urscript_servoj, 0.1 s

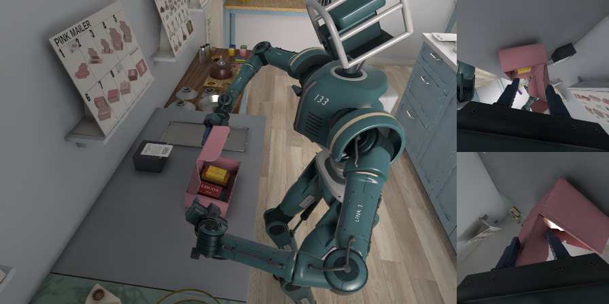R joints 75 71 -105 116 -29 14 35, 432 -147 141, 38 82 -43, -63 -11 -77, 54. L joints 42 56 -50 92 126 -62 -117, 467 167 153, 4 -90 -44, 78 -25 58, 54. Torso joints 419. Base. Camera 466 807 869, -9 -78 -62, -99 11 0
servoj([1.3011, 1.2342, -1.8315, 2.0300, -0.5001, 0.2416, 0.6172]) # right
rq_move(130) # right
servoj([0.7297, 0.9710, -0.8753, 1.6064, 2.2052, -1.0893, -2.0506]) # left
rq_move(131) # left
set_torso([0.419])
set_base([0.000, 0.000, 0.0000])

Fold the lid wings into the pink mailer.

servoj([1.3801, 1.2218, -1.8809, 1.9871, -0.4372, 0.3551, 0.7862]) # right
servoj([0.7718, 0.9388, -0.8921, 1.5486, 2.2314, -1.1569, -1.9408]) # left
set_base([0.000, 0.000, -0.0001])
